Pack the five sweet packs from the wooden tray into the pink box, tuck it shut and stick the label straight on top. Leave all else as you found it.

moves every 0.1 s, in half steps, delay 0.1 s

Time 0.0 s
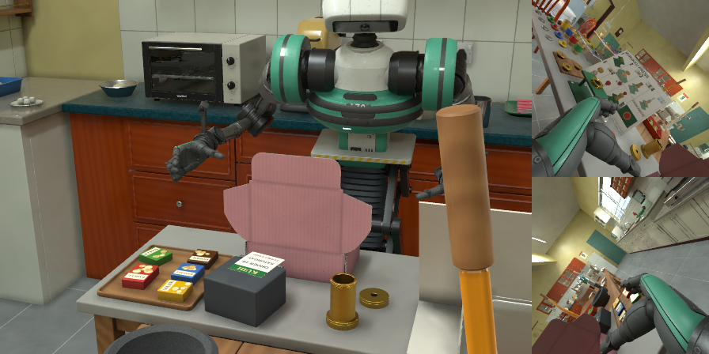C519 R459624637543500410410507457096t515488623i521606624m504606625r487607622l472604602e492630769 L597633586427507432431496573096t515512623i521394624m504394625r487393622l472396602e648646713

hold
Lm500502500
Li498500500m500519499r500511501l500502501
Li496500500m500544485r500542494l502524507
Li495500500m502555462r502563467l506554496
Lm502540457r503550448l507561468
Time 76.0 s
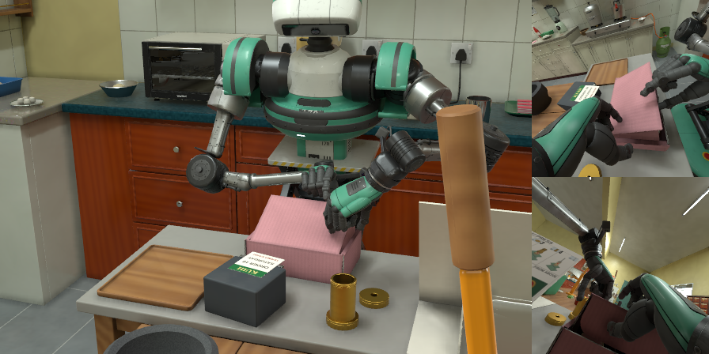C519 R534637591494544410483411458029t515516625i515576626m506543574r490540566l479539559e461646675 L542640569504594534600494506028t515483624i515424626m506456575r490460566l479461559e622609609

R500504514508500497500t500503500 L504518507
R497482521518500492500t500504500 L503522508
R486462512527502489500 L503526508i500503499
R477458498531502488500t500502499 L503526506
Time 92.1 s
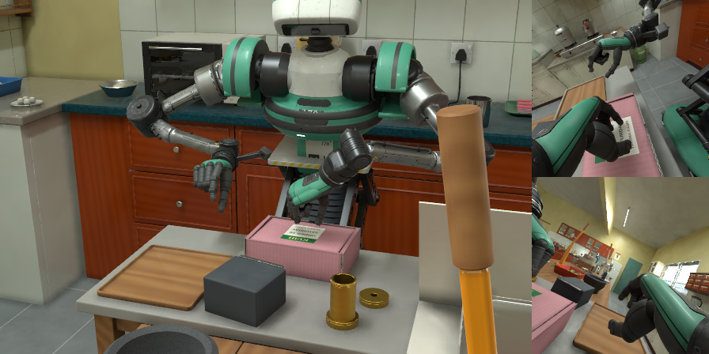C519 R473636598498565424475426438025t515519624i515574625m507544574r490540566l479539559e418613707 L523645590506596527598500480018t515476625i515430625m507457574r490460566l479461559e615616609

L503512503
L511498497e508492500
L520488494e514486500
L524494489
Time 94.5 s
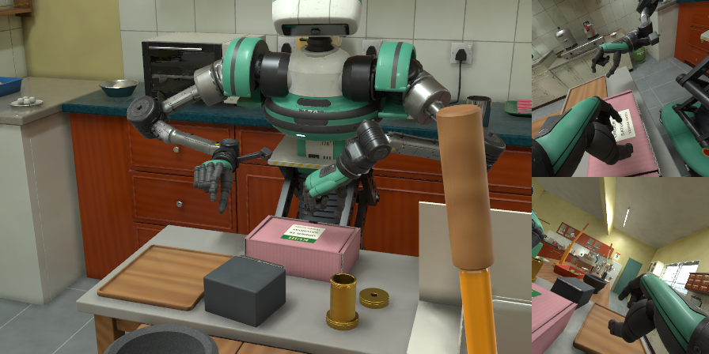C519 R473636597497565424475426438025t515519624i515574625m507544574r490540566l479539559e418614707 L533636585506596526598500480027t515482625i514424626m507457574r490460566l479461559e620612609

L593458453
L595460451
L588464456
L556476473
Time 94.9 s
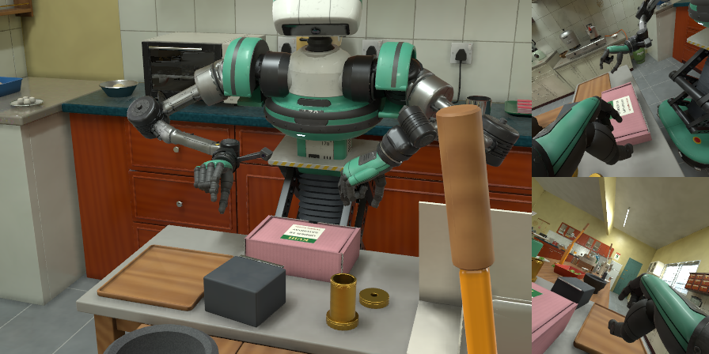C519 R473636597497565424475426438025t515519624i515574625m507544574r490540566l479539559e418614707 L552627576505596527598500480028t515483625i515424626m507457574r490460566l479461559e628606611

hold
L503500500
L499500501
hold
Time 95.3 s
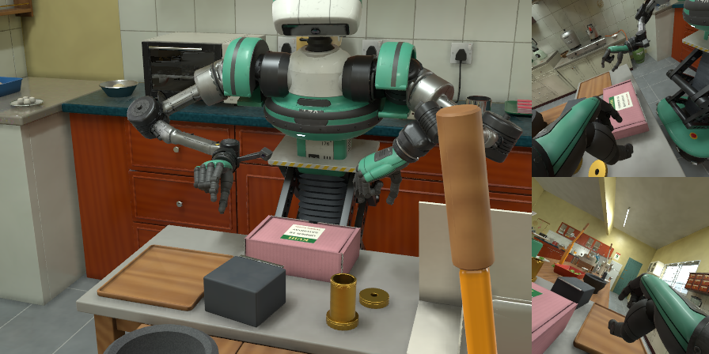C519 R473636597497565424475426438025t515519624i515574625m507544574r490540566l479539559e418614707 L557625573506596527598500480028t515483625i515424626m507457574r490460566l479461559e630604612

hold
hold
L500500500
hold
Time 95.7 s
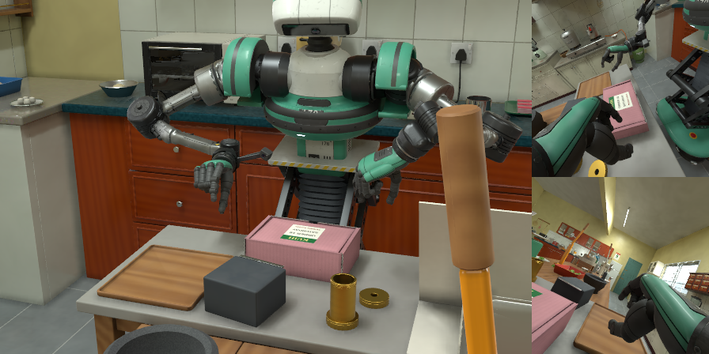C519 R473636597497565424475426438025t515519624i515574625m507544574r490540566l479539559e418614707 L557625573506596527598500479028t515483625i515424626m507457574r490460566l479461559e630604612

hold
hold
hold
hold
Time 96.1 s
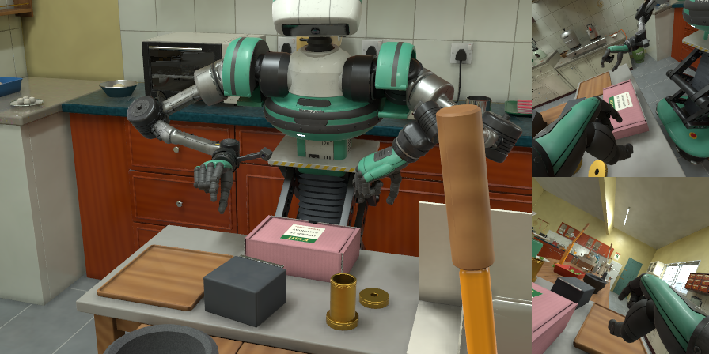C519 R473636597497565424475426438025t515519624i515574625m507544574r490540566l479539559e418614707 L557625573506596527598500479028t515483625i515424626m507457574r490460566l479461559e630604612

done
